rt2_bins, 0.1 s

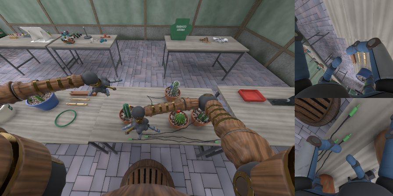R 414 65 97, 0 -1 -100, 100 -4 0, 25, tips 0 -22 163, 144 0 159, 0 22 163, -144 0 159. L 698 375 299, 57 13 -81, -69 -48 -55, 25, tips 0 22 163, 144 0 159, 0 -23 163, -140 0 163. Base. Camera 113 5 889, 63 2 -77, 3 -100 0

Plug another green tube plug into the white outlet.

0 128 128 124 128 128 129 221 128 128 128 128 128 128 128 128 128 128 128 128 128 128 128 128 128 128 221 128 128 128 128 128 128 128 128 128 128 128 128 128 128 128
